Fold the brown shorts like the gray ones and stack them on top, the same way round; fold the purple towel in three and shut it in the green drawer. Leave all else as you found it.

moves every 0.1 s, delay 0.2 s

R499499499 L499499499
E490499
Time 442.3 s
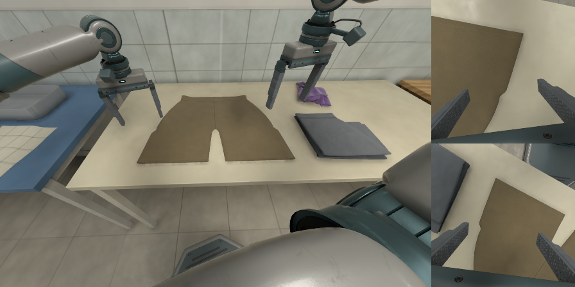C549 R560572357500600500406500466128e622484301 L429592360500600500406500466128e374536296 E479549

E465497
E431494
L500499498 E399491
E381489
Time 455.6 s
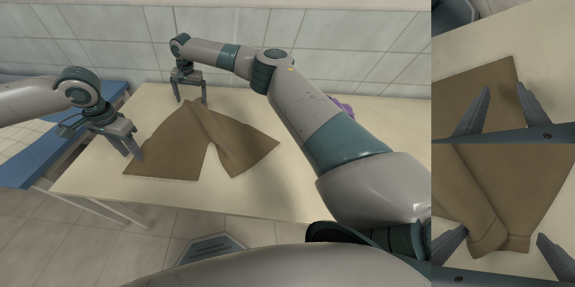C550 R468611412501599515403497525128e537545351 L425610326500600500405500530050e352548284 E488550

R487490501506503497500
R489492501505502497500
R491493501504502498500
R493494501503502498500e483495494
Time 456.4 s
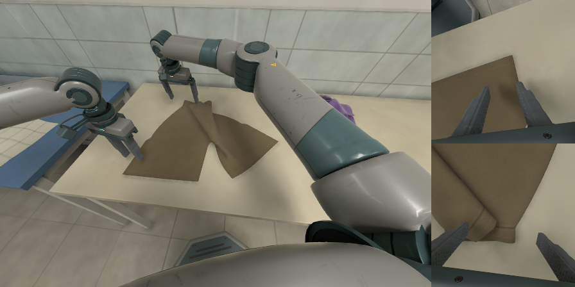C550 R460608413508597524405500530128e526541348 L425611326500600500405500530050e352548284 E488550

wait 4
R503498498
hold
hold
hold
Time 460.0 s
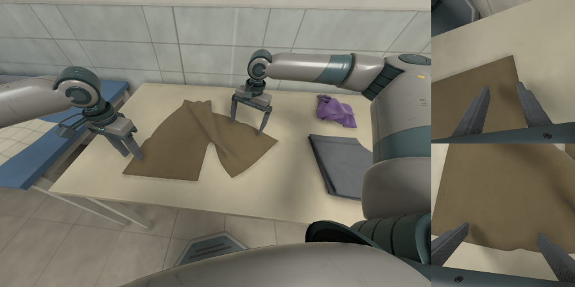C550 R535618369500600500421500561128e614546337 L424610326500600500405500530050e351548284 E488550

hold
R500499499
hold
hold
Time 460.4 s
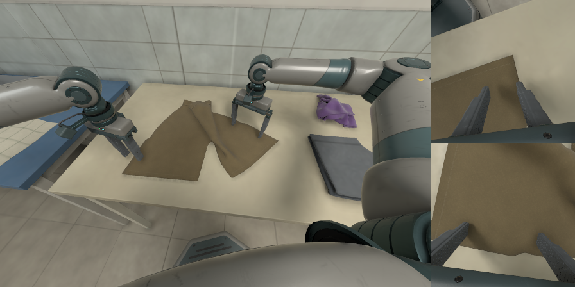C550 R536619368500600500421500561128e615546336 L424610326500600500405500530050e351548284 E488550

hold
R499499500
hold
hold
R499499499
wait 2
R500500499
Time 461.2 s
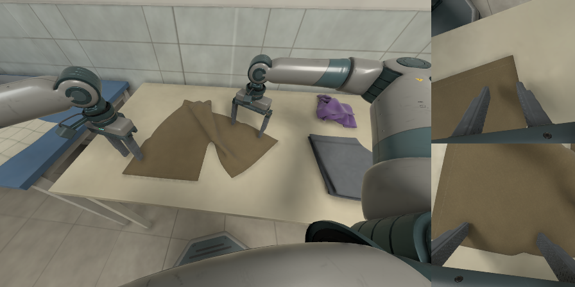C550 R535619369500600500421500561128e614546337 L424610326500600500405500530050e351548284 E488550

R500502499
R500504499
R500505499
R500505499
R500505499
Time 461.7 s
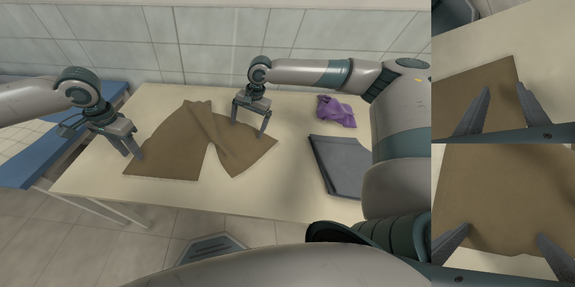C550 R535620369500600500421500561128e614547337 L424610326500600500405500530050e351548284 E488550

R501505499
R501505499
R500499499
hold
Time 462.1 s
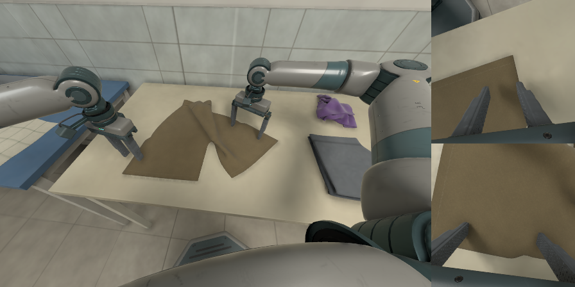C550 R535621369500600500421500561128e614548337 L424610327500600500405500530050e351548284 E488550

hold
hold
hold
hold
R501500499
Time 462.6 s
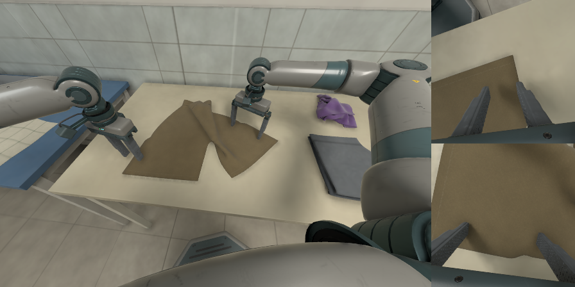C550 R535621369500600500421500561128e614548337 L424610326500600500405500530050e351548284 E488550

hold
R502501499
R504501497500502500500
R507501495500504500500
R511501492500507500500
R513501490500508500500
R515501489500509500500
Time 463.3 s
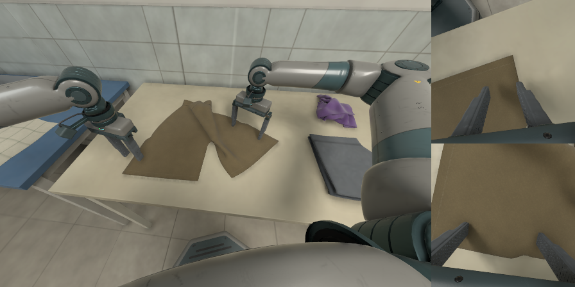C550 R536621368500600500422500563128e616548336 L424610326500600500405500530050e351548284 E488550

R516501488500510500500
R516501486500511500500
R517501485500511500500
R518501483500512500500
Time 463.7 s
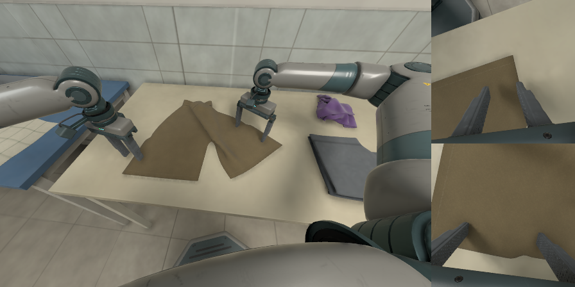C550 R541621365500600500429500570128e620548333 L424610327500600500405500530050e351548284 E488550

R518501482500513500500
R518501480500514500500
R518501479500514500500
R518502478500514500500
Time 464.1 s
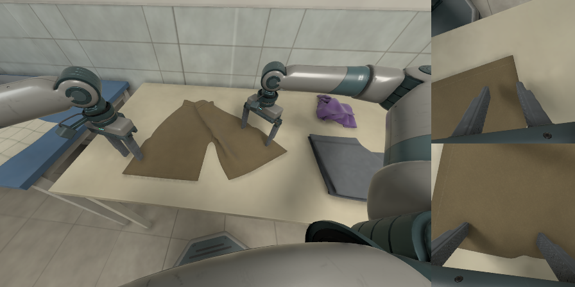C550 R546621360500600500439500579128e626548328 L424610327500600500405500530050e351548284 E488550

R517501477500514500500
R516501476500514500500
R515501475500514500500
R514501475500515500500
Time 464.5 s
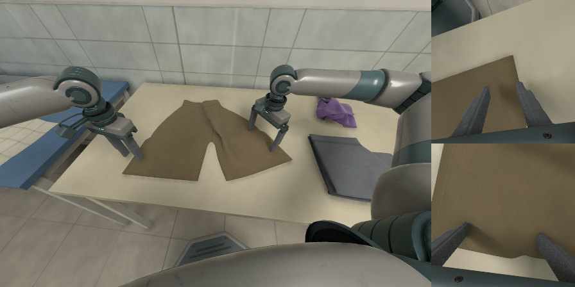C550 R551621353500600500452500588128e632549323 L424610327500600500405500530050e351548284 E488550

R513501475499515500500
R512501475499514500500
R511501475500513500500
R510501475500513500500
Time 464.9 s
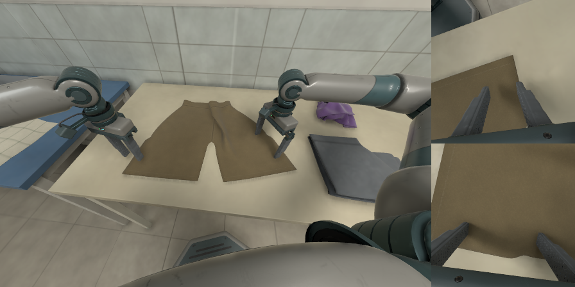C550 R555621346500600500466500594128e636550318 L424610327500600500405500530050e351548284 E488550

R509501476500512500500
R507501477500512500500
R506501478500511500500
R505501480500510500500
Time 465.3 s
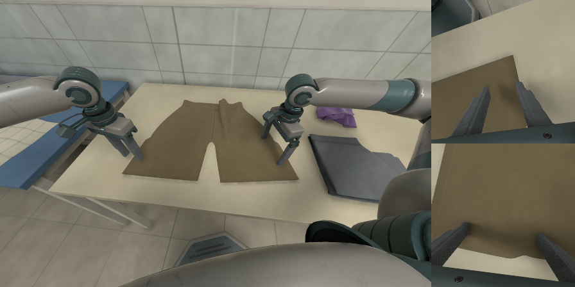C550 R558621339500600500480500598128e640550314 L424610327500600500405500530050e351548284 E488550

R505501482500509500500
R504501483500508500500
R503501485500507500500
R502501489500505500500
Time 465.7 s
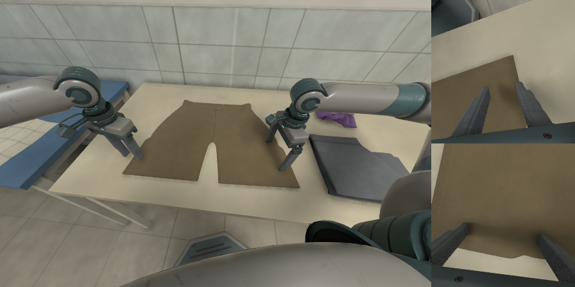C550 R560621333500600500491500600128e642550311 L424610327500600500405500530050e351548284 E488550

hold
hold
hold
R500499499500500500494
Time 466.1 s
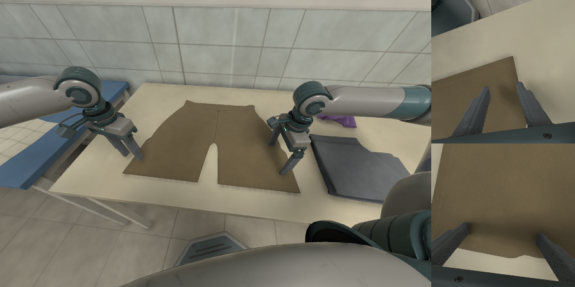C550 R560621330500600500496500600128e643551310 L424610327500600500405500530050e351548284 E488550

R499491499500498500500
R497481501500495500494
R494476503500492499500
R492476506500491499497
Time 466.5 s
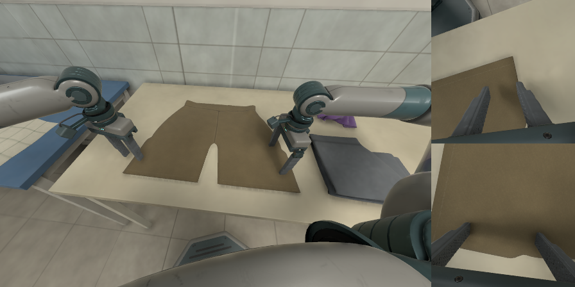C550 R560619330500600500494500600116e643550310 L424610327500600500405500530050e351548284 E488550

R488479509500490499500
R484481513501489499496
R478483517501488498500
R473483522501488498495
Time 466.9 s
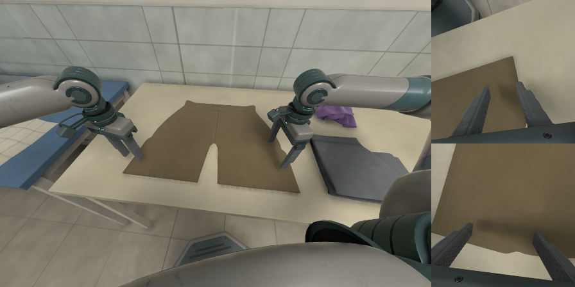C550 R558613332500600500485500599109e639547315 L424610327500600500405500530050e351548284 E488550

R466484527501487498500
R462485532501487498494e458486537
R456486537501486498500
R452487540502485498495
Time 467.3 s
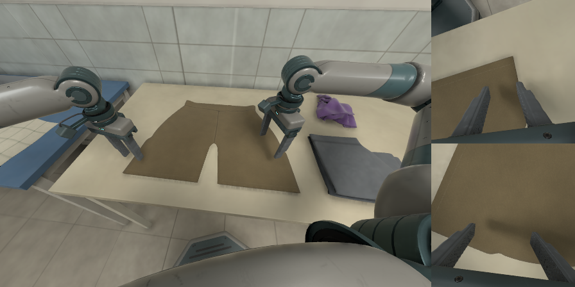C550 R549608340503600501471500596098e629543325 L424610327500600500405500530050e351548284 E488550

R448489543502485498500
R446490544502484498494
R446492545502484498500
R446494544502484498494
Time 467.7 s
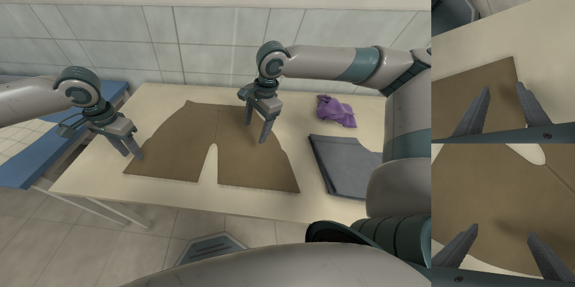C550 R534604353505600502456500590087e612540338 L424610327500600500405500530050e351548284 E488550

R448497543502484498500
R449499541503484498495
R451500539503484498500e444498518
R452501538504484498496e445498515
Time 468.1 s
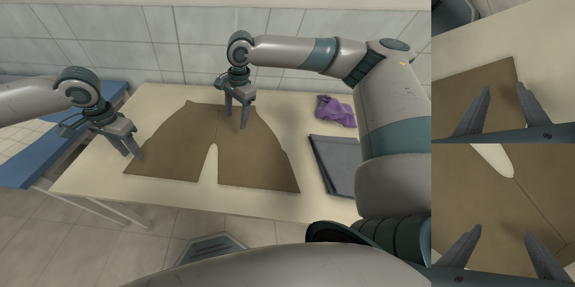C550 R517602368507600504441501580076e593539346 L424610326500600500405500530050e351548284 E488550

R453502537504485499500e448499512
R453503536504485499495
R454505535504485499500
R455506534504485499496
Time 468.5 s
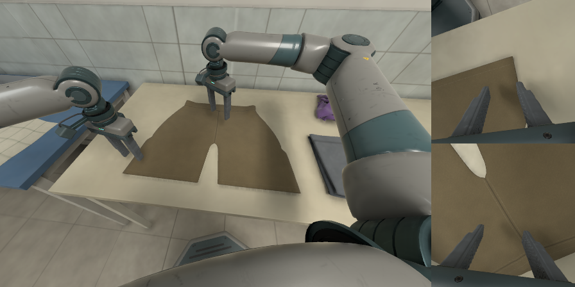C550 R502603380508599508428500569067e576538351 L424610326500600500405500530050e351548284 E488550

R456507534504486499500
R458508533503486499496
R459509531503487499500
R461510529503487499496
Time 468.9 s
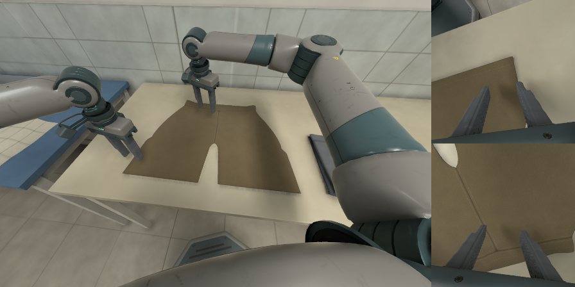C550 R487605391508599512417500556059e559540353 L425610326500600500405500530050e351548284 E488550

R463510528504488499500
R466511527504489499497
R468511525503489499500e455509493
R471511523503490499500e456508492
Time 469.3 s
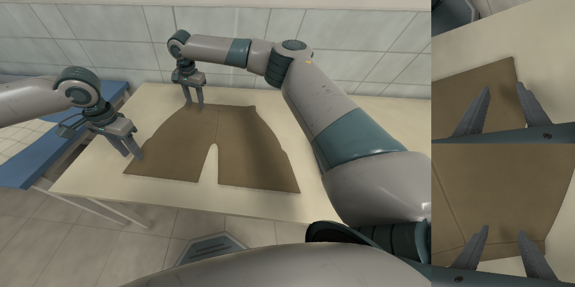C550 R474608401508599515410500544052e543543352 L425610326500600500405500530050e351548284 E488550

R473510521503491500500
R476509518503492500500
R484506512
R492503506501497500497
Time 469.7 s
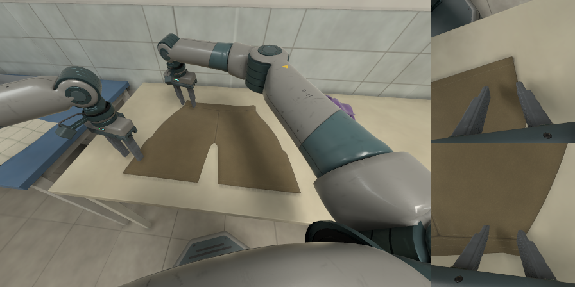C550 R464612408507598518406501534052e530545350 L425610326500600500405500530050e352548284 E488550

hold
hold
hold
hold
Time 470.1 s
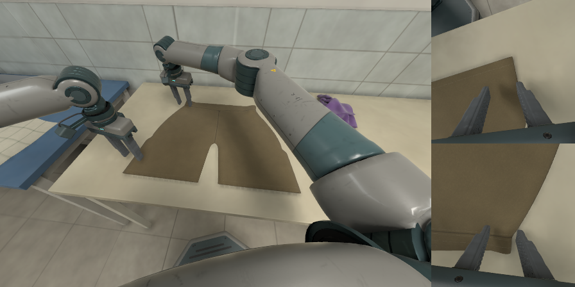C550 R461613411507598519405500531049e527546349 L425610326500600500405500530050e352548284 E488550

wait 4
R502499499
hold
hold
R502503499 L502505499
R503506498 L503511499
R503511498501499500500 L503517498
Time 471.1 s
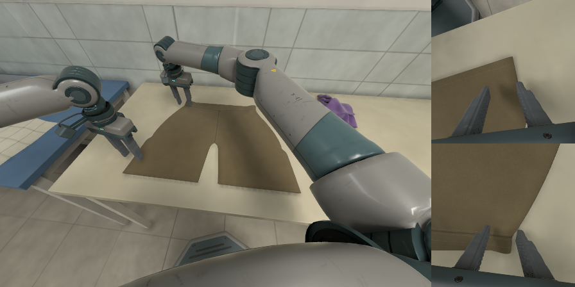C550 R461614411507598519405500531049e527546349 L425611326500600500405500530050e352548284 E488550

R503512497 L504520498
R503513497 L503521498
R503511497 L503519498
R503507498 L503513498
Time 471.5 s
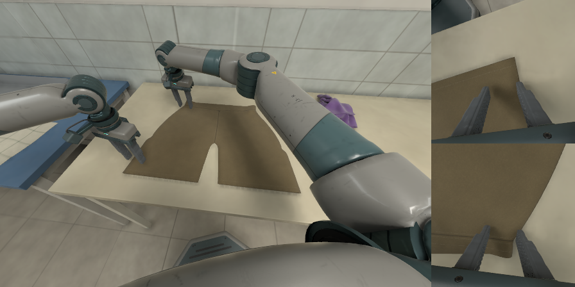C550 R462617411507598520405500530049e529548350 L425616326500600500405500530050e352552284 E488550

hold
L502501499
hold
hold
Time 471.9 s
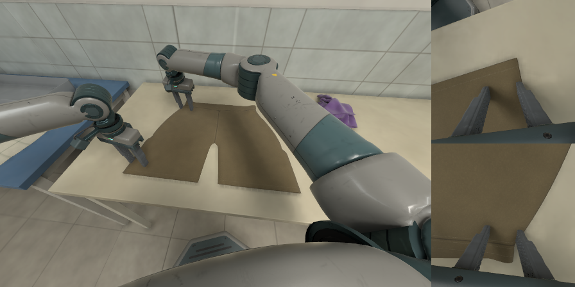C550 R462619410507598520405500530049e529549350 L426620326500600500405500530050e352554284 E488550

hold
hold
L502499500
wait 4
R502500499 L501500499
R502502499 L501501499
R502503500 L501502499
R501504500 L501502499
